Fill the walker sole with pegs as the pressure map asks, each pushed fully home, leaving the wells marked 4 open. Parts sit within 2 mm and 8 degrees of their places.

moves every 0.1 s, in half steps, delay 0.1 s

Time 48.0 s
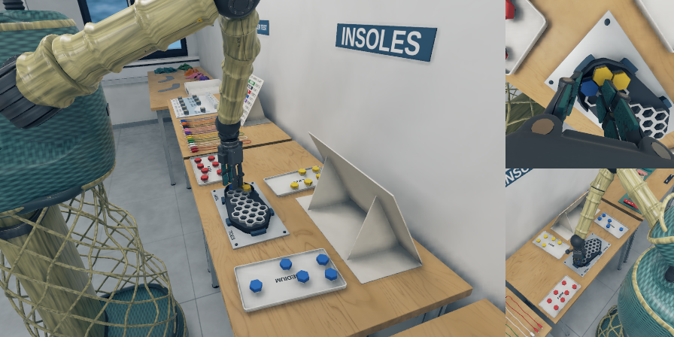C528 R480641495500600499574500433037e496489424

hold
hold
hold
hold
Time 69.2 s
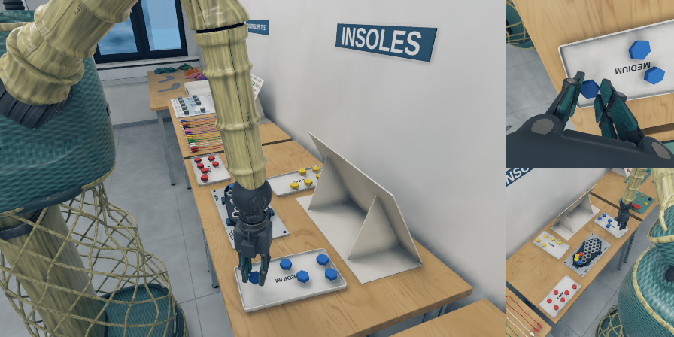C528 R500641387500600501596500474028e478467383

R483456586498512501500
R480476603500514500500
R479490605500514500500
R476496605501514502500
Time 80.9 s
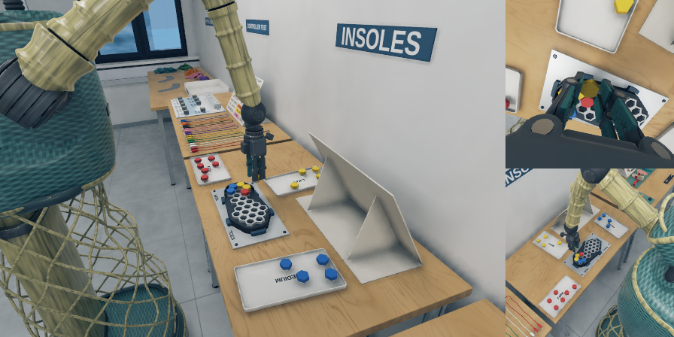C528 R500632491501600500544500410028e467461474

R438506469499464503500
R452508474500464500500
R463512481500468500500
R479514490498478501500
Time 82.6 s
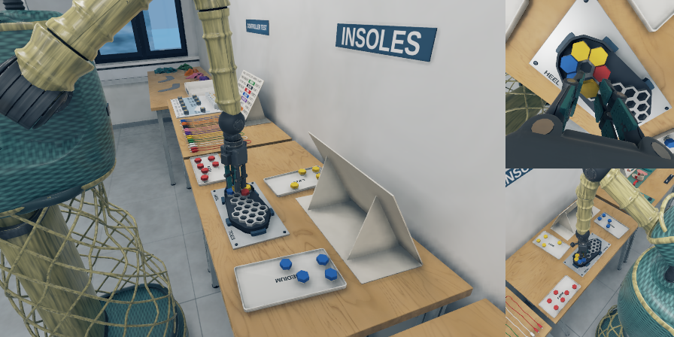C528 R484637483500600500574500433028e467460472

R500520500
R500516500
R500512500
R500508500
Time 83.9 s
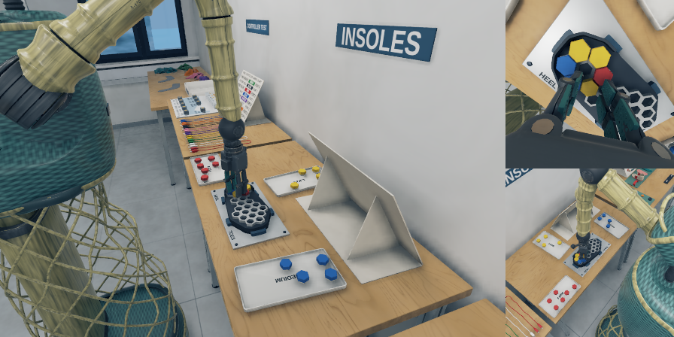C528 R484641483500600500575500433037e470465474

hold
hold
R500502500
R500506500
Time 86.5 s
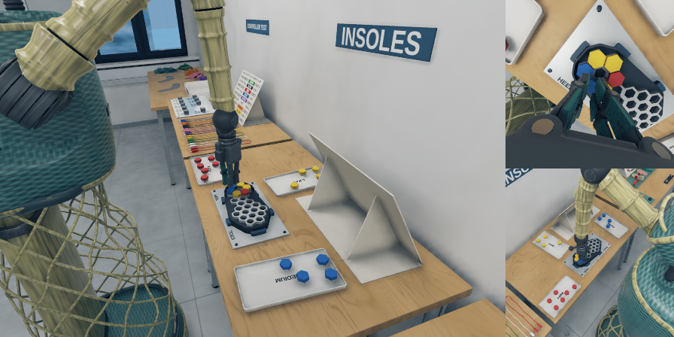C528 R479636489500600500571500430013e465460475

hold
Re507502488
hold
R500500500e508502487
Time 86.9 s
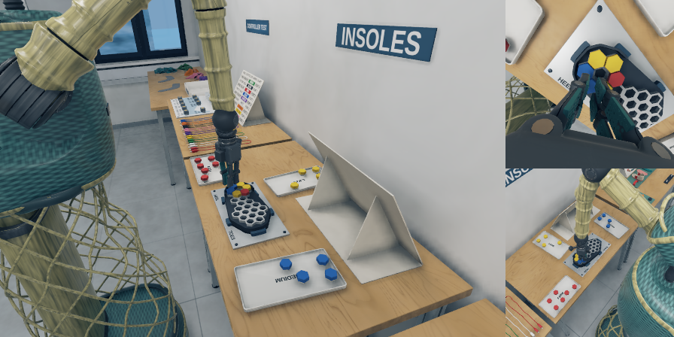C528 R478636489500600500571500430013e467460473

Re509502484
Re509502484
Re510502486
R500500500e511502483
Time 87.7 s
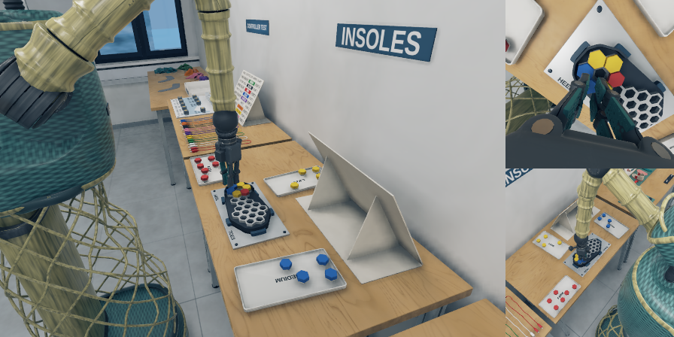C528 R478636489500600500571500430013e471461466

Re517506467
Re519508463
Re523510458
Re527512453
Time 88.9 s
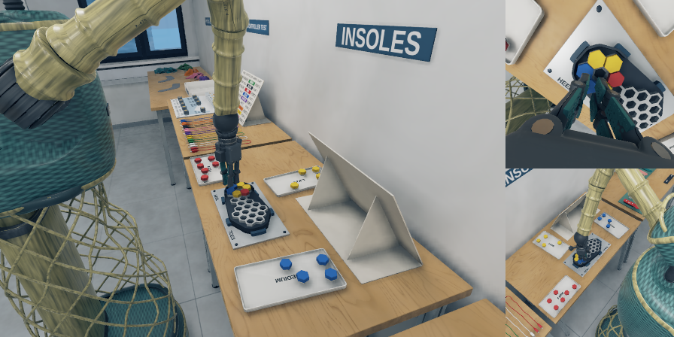C528 R478636489500600500571500430013e488473433

R479498523500508500500e516532480
R452496558500520500500e504512545
R436496581499524498500e496502584
R431498587499524498500e492504592
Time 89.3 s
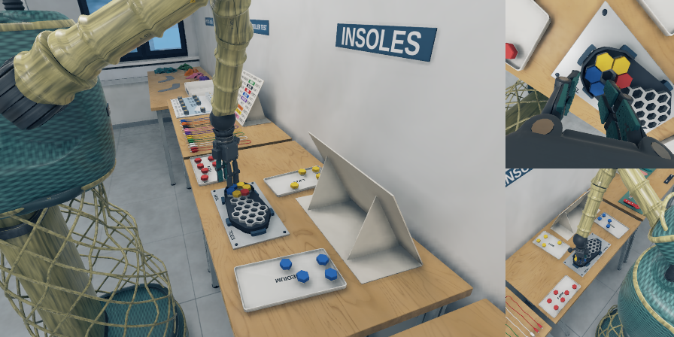C528 R474636495500600500566501425048e491479430

R430500583500526500500e488506590
R434502578502526499500e487510588
R437508575502526499500
R438518577501526502500
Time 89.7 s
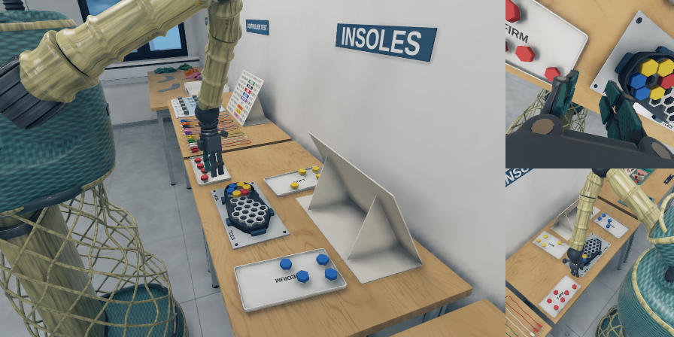C528 R459636513501600499550499414048e489480450

R450528562501522502500
R466538539502518499500e496538555
R483536518502512499500e502534532
R493526504
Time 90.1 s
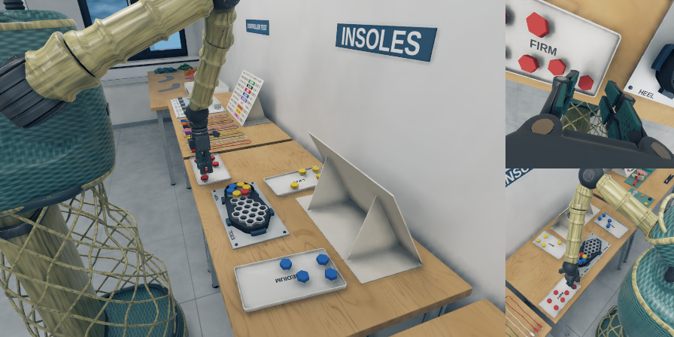C528 R448642527501600499535499406048e486487467

R500514500
hold
R500500500
hold
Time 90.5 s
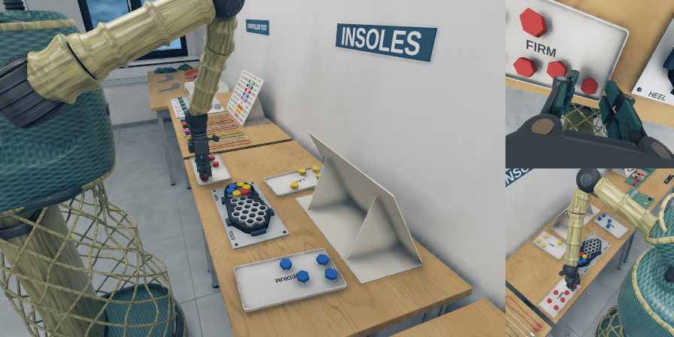C528 R447646527500600500533500405048e486490470

hold
hold
R499508498500502500492
R499514498
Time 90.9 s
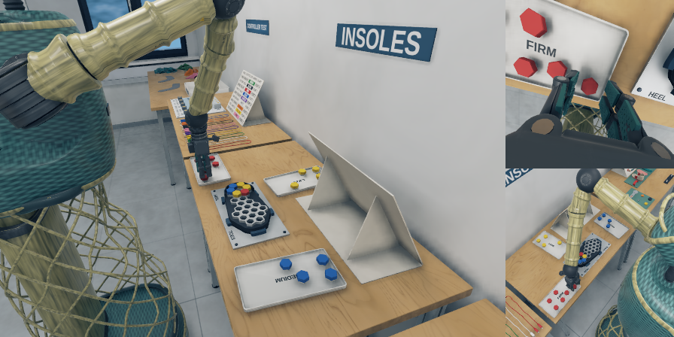C528 R447645527500600500533500405048e486490470

R497516499
R498514501
R498508501
R500504500
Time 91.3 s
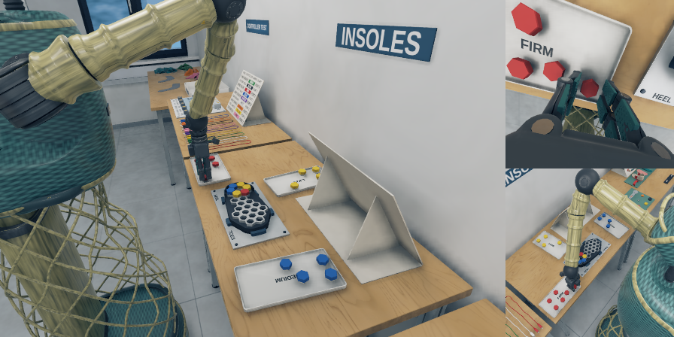C528 R447649527500600500532500405040e487492471

hold
hold
R498498501500500500478
hold
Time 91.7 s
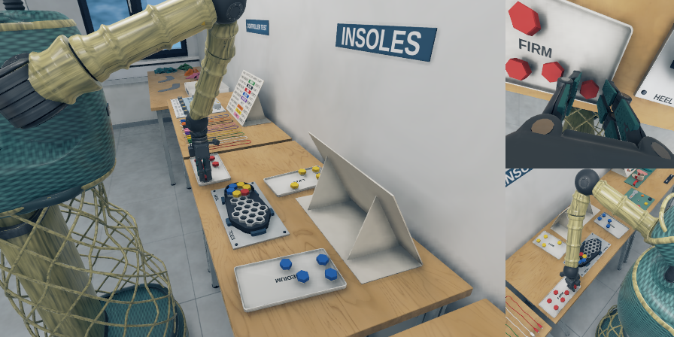C528 R447649527500600500532500405040e487493471

R500500500
hold
hold
hold
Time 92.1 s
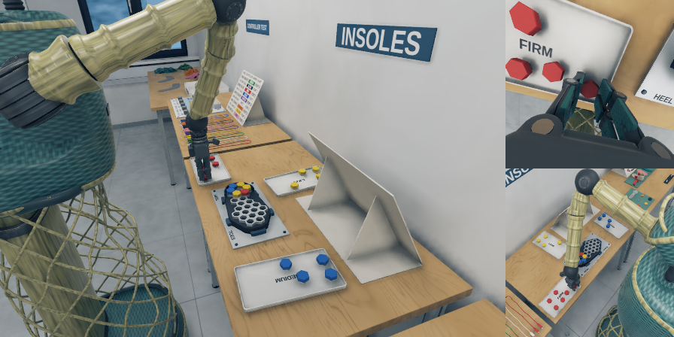C528 R447649527500600500532500405028e487493471

R500488500
R499474498500498500500
R504450492500494500500e498462468
R517434482500490500500
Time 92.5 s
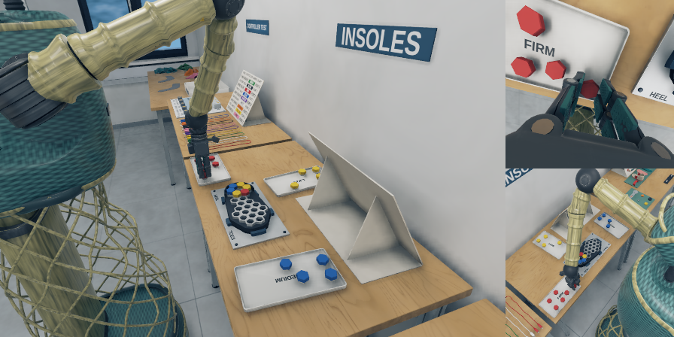C528 R447645527500600500533500406028e486490470

R537438458499486503500
R553454438499482503500e511460408
R564474426500480500500e517476402
R568490421500478500500e516488405
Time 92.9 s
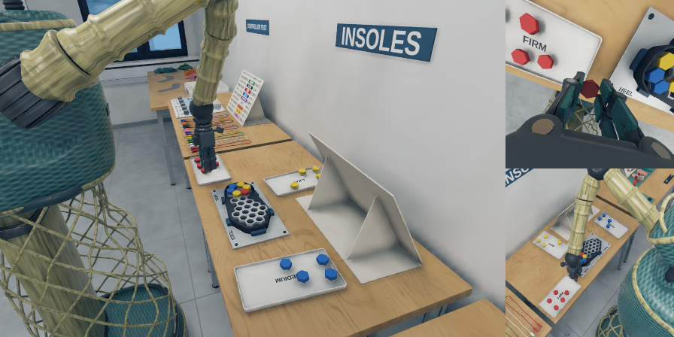C528 R456633516500600500544501410028e487479455

R568498421498478501500e514494409
R566498422497478499500e511496408
R566500422499480498500e508498411
R568502421499480498500e505500410
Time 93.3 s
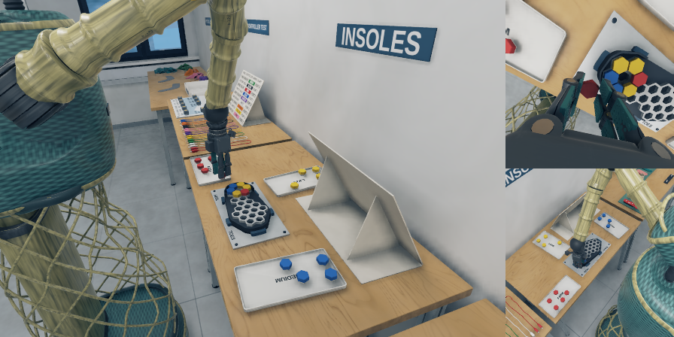C528 R471632499500600500558500419028e490478433

R566502422500478500500
R560504428498478501500
R552508441497482499500e501508440
R540512456499488498500
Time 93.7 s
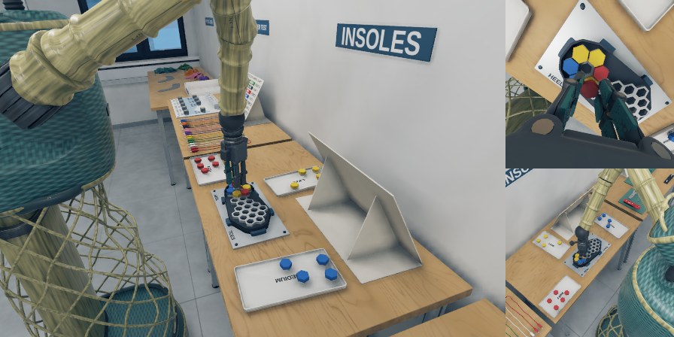C528 R485633483499600500571501429028e491478413

R522516476499492498500
R509514489
R502508499
R498502501500500500500
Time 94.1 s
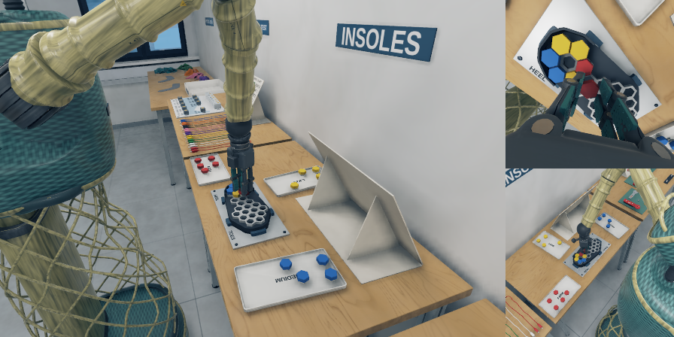C528 R490636478500600500574500433028e491481408

hold
hold
hold
hold
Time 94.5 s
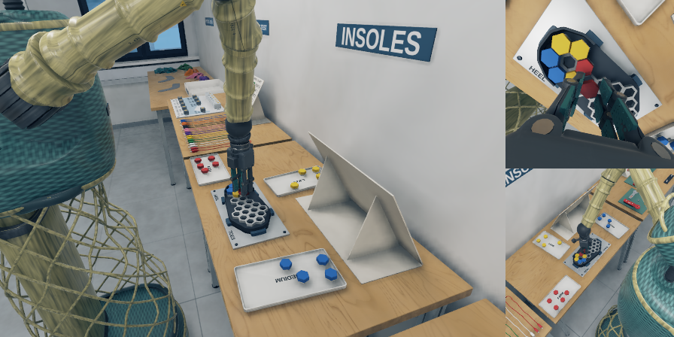C528 R490636477500600500574500433028e491481408

R501508504
R499516506500498500500
R498518504
R498516501
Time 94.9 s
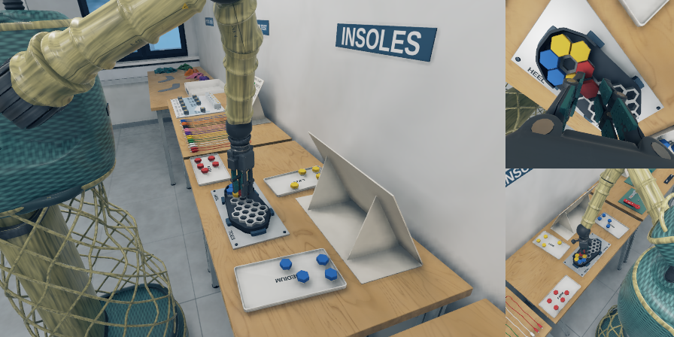C528 R490639478500600500575500434028e492482409

R500512500
R500508500
R500504500
R500502500500500500510
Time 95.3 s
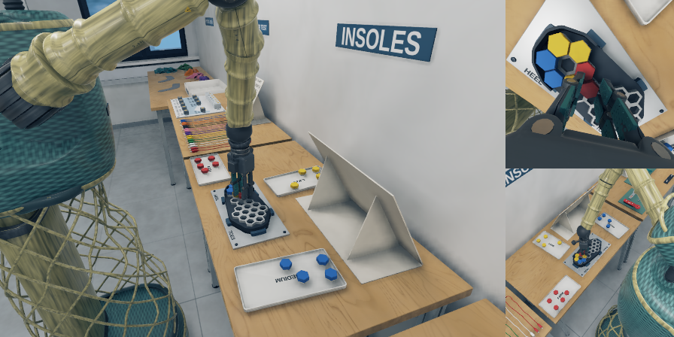C528 R490641478500600500575500434028e493484411

R500502500500500500508e501506494
hold
R500500500
hold
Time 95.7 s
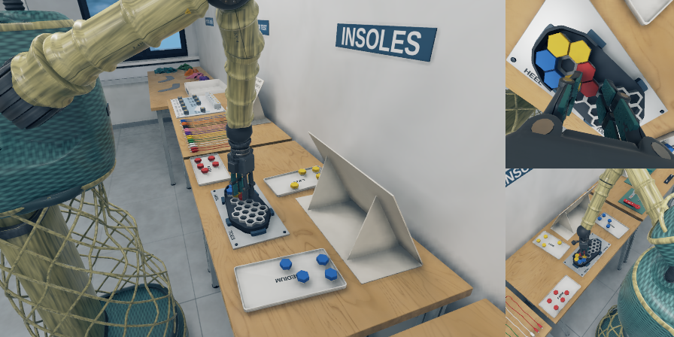C528 R490641478500600500575500434037e493485410

R499494503
R498488501500500500476
hold
R500496500
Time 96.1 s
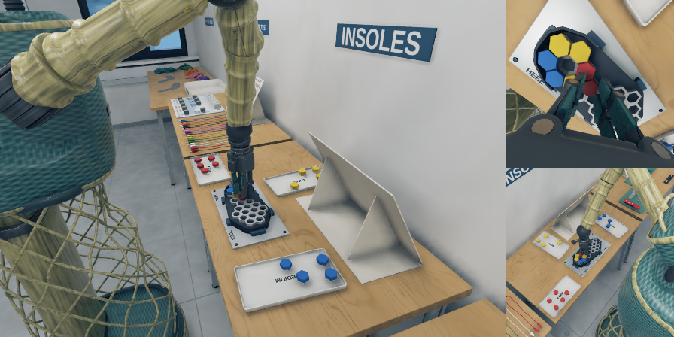C528 R490640478500600500575500434014e493484410

hold
R501500502
R498506501
R498512501
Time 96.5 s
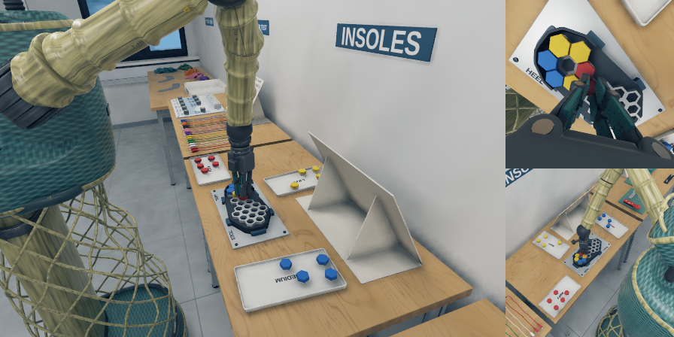C528 R490640478500600500575500434013e493483410

R500512500
R500510500
hold
hold
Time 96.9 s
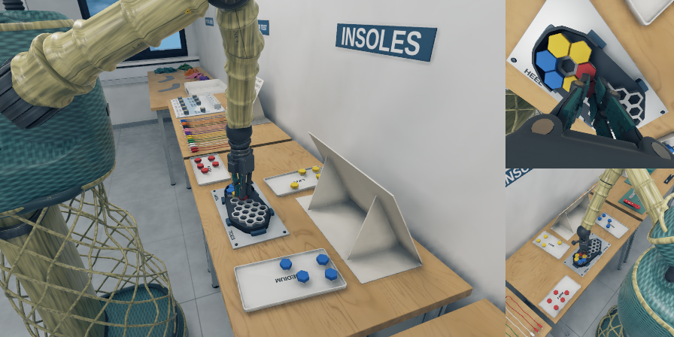C528 R490641478500600501575501434012e493485411

R500494500
R497482507e496490498
R486472536499502498500e496484519
R471470568500504500535e496484551
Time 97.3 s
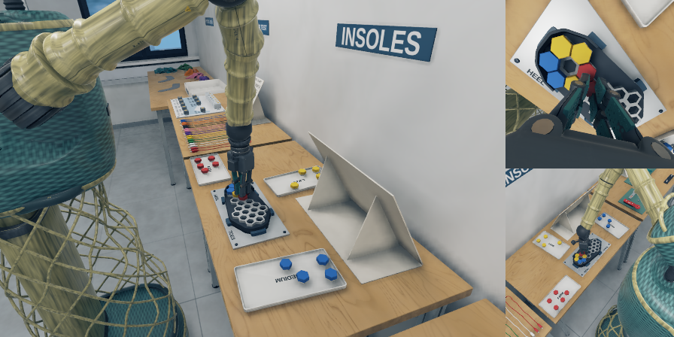C528 R489639480500600500575500433013e493483410

R461480589498504501500e499492575
R458490600500506500500e499500589
R458496603500508500500e498504595
R457498601500508500500e496508594
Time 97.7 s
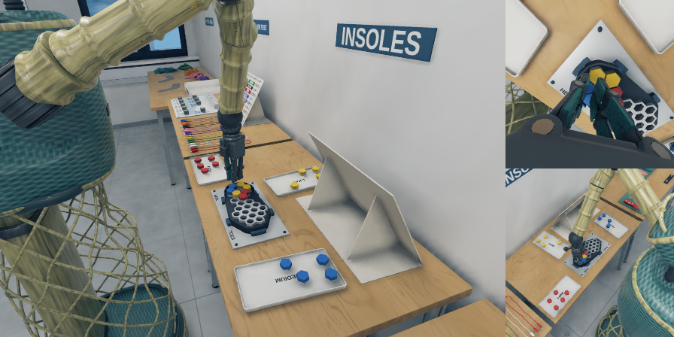C528 R481635500500600500572500430013e492481426

R456500599502506499500e493510591
R457500601502506499500e491512590
R457500601500508500500e488514587
R457500601501508502500e484516585
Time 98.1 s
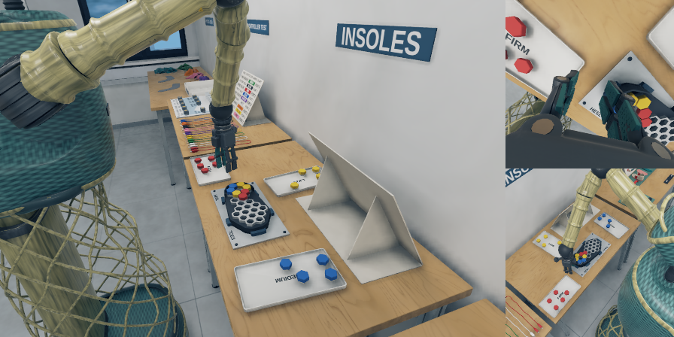C528 R471635522500600499568499426048e491483447

R457500601503508501500e480518585
R458502600502508499500e479520584
R457510598502506499500e480526581
R460520592500506500500e478532579
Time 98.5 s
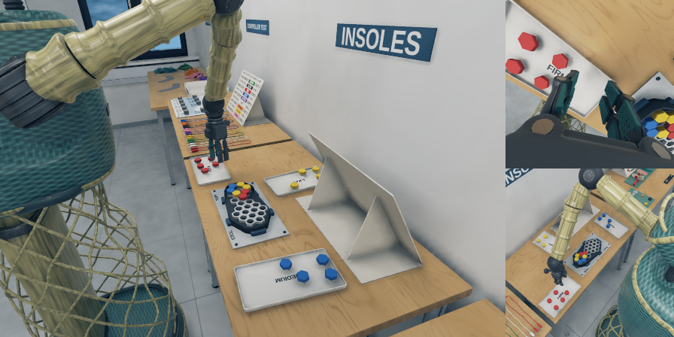C528 R461636544500600500563500422048e487487466

R470532570500506500500e482536567
R479540545503504501500e489536548
R492534520503502501500e494526528
R498524504502502499500e499518513
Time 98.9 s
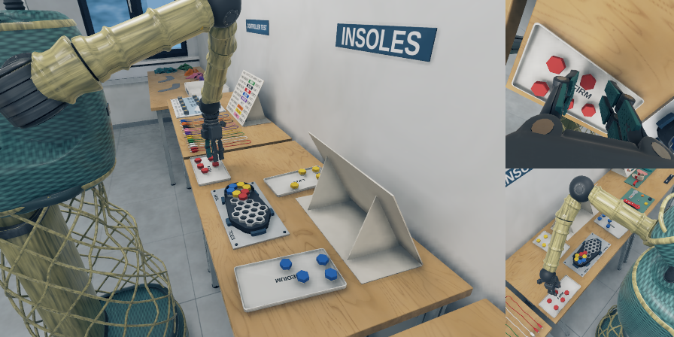C528 R455643558500600499560500420048e483495481

R502512499e501508504
hold
hold
hold
hold
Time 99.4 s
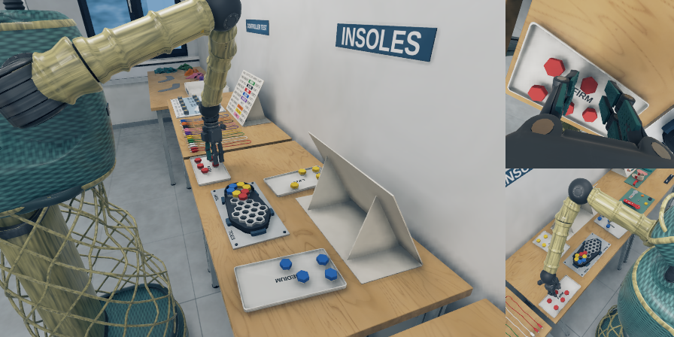C528 R455646558500600500560500420048e483498483

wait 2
R498506501500500500492
R498514501500498500500
R498516501
R498514501
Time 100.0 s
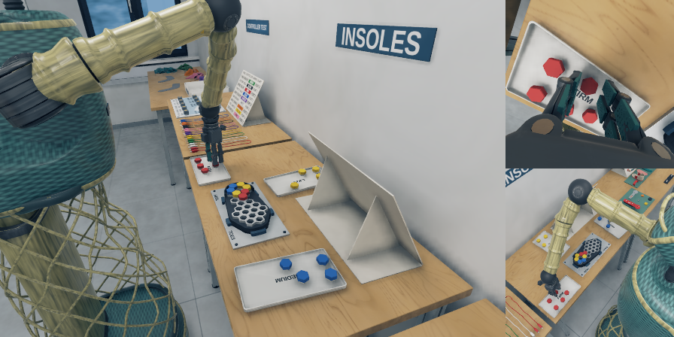C528 R455647558500600500560500420040e483499484

R498508501
hold
R500500500
R500500500500500500478
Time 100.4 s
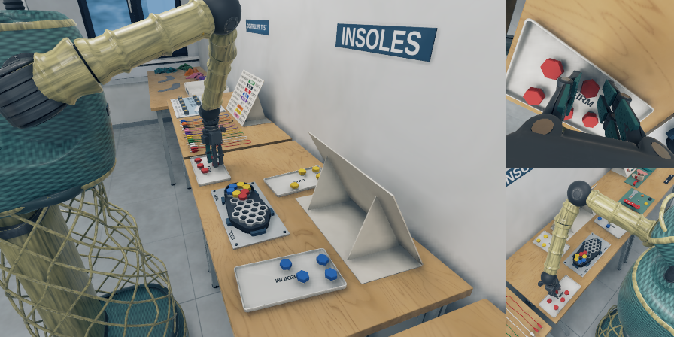C528 R455649558500600500560500420040e483500485

hold
hold
hold
hold
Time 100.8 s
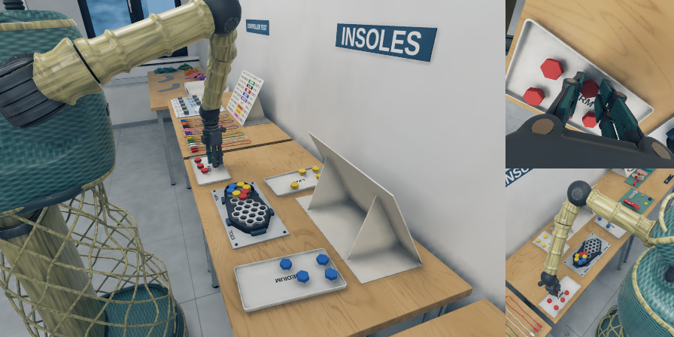C528 R455649558500600500560500420028e483500485

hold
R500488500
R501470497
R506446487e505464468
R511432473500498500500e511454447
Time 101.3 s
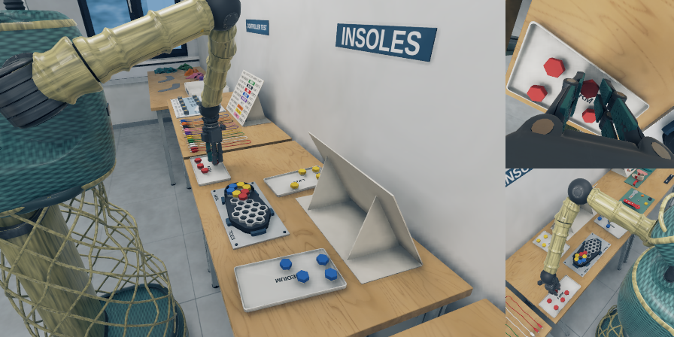C528 R455645557500600500560500420028e482497484

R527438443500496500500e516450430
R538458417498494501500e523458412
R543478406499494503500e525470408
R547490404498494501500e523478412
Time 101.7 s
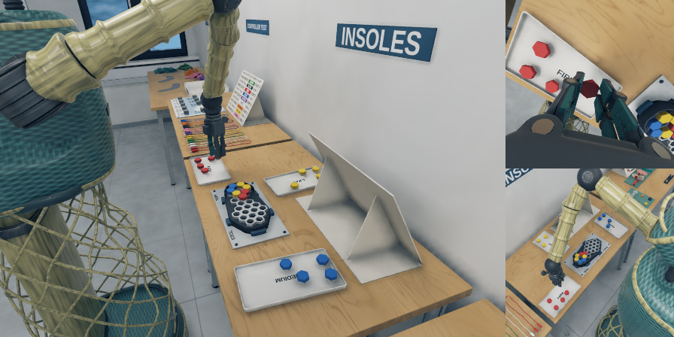C528 R462633544500600500563500422029e485487469

R545498402498494501500e522484413
R544500401498494501500e518486411
R546500400500494500500e513488412
R547500401499494498500e512490410
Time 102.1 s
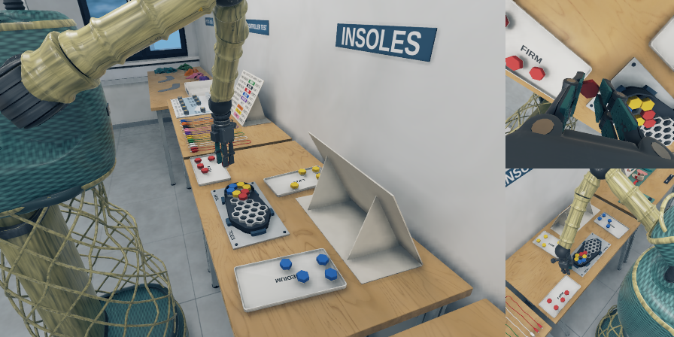C528 R472632522500600501567501425029e490483449

R545500402497494499500e510492407
R545500402498494501500e506492407
R545500402500494500500e502494405
R545500402500494500500e499496405
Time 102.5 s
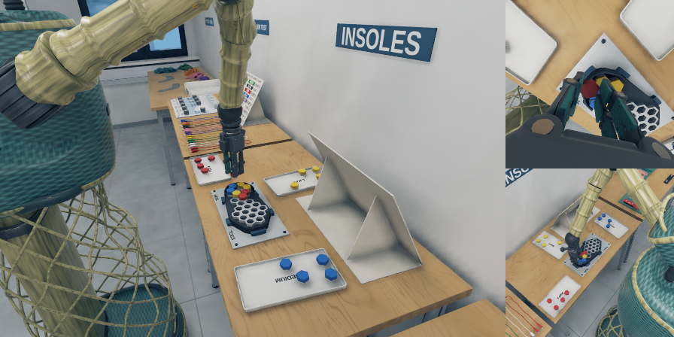C528 R483632500500600501570501429028e492481428

R544502403497494499500e495500410
R543504409497494499500e494502415
R535508423e494506430
R528510441500498500500
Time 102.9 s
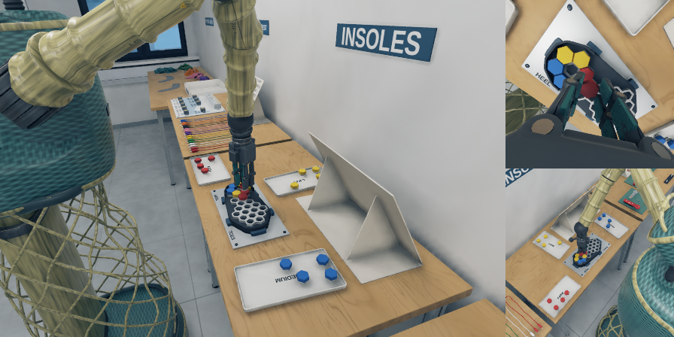C528 R492633479500600500573500432028e491481407

R516514466
R507516486499498498500
hold
hold
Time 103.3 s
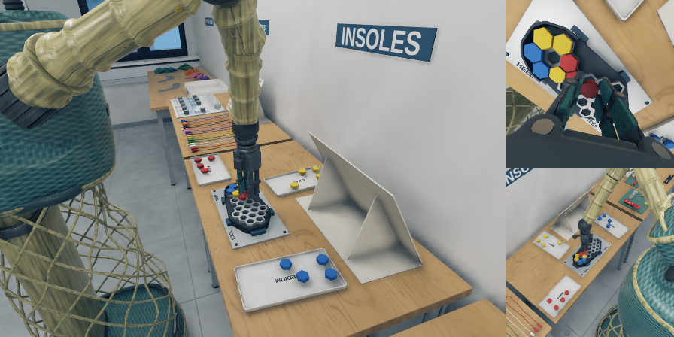C528 R495636472500600500574500433028e491483399

R498500501
hold
R500500500
hold
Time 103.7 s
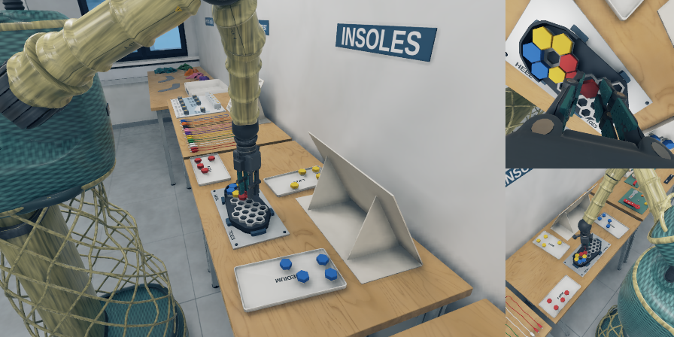C528 R495636472500600500574500433028e491483400

hold
R499508503
R499516503
R499518503
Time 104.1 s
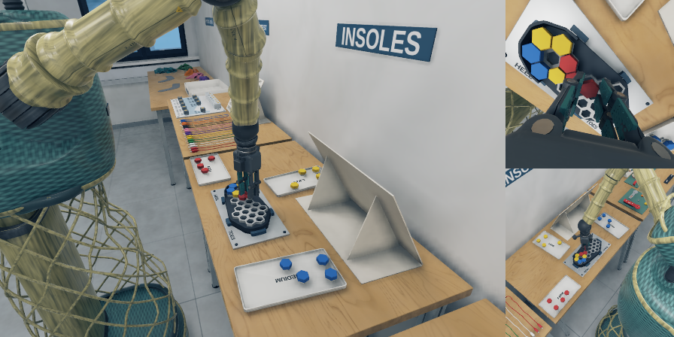C528 R495638473500600500574500433028e492483401

R499516503500498500500
R498512501
R500508500e503510498
R500504500
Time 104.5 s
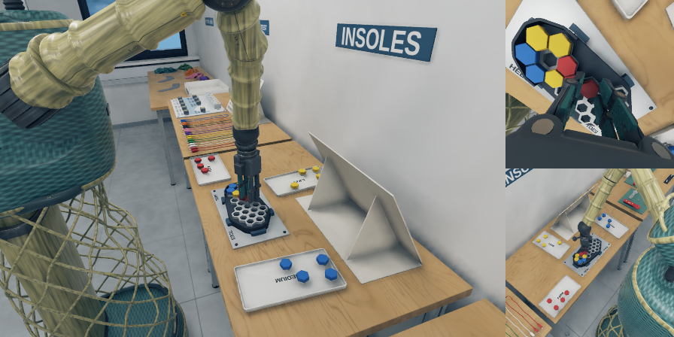C528 R495641473500600500575500434028e493486403

R500504500500500500510
R500502500500500500508
hold
hold
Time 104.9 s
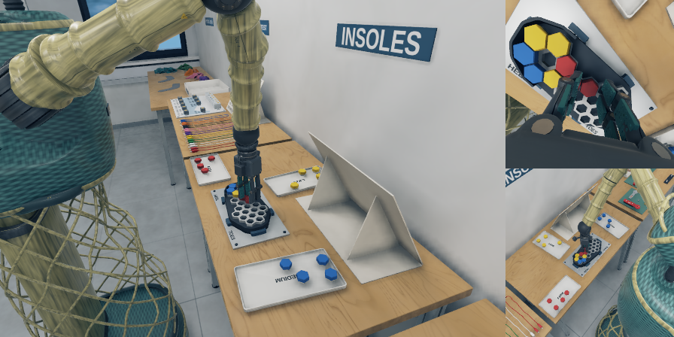C528 R496641473500600500575500434037e493486402

R498500501
R498494501
R498488501500500500476
hold
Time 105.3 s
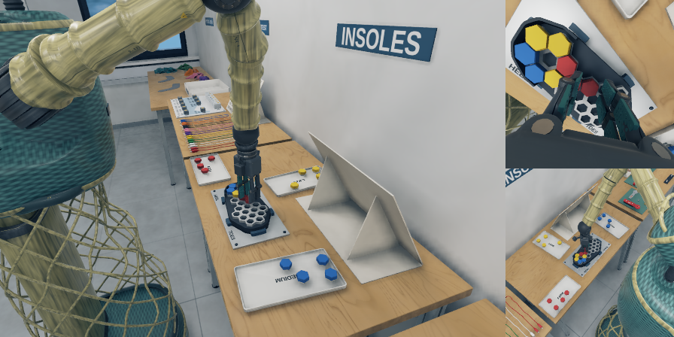C528 R495641473500600500575500434033e493486402

R500496500
hold
hold
R498506501
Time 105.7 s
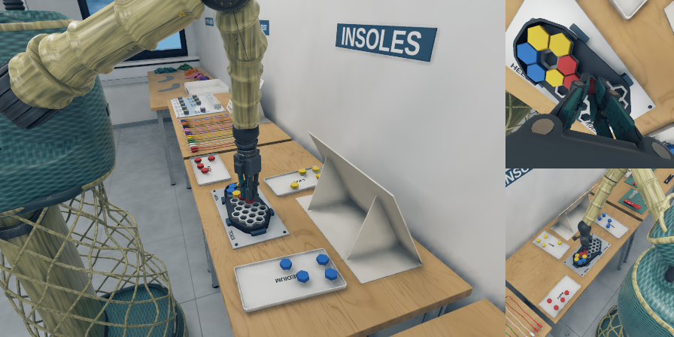C528 R495640473500600500575500434013e492485402

R498512501
R500512500
R500510500
hold
